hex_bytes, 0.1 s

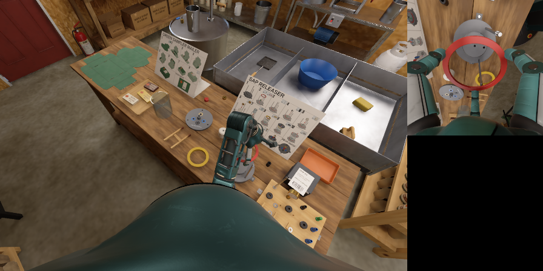R 175 650 347, 1 100 0, -88 0 -47, 119, tips 0 -68 153, 58 34 152, -58 34 153. Base. Head 1 57. Camera 862, 0 84 54, 100 0 0

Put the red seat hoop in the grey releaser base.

8087F988A8008008004CB8007F4804800800800800800800800800800800800
